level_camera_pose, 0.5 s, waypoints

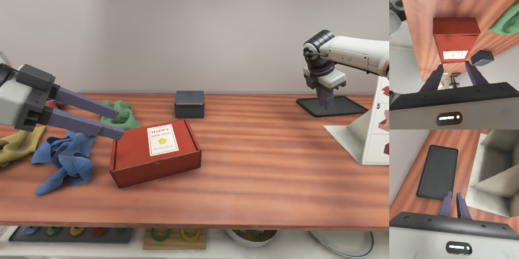R 510 322 540, 57 82 9, 13 1 -99, 16. L -182 220 286, 66 67 34, -45 0 89, 70. Base. Camera 393, 0 64 77, 100 0 0
R628581385557582509513501401016 L455555322566567534455500589070 B500500500

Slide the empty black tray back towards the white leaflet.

R603570374557582508513501401070 L455555322566567534454500589070
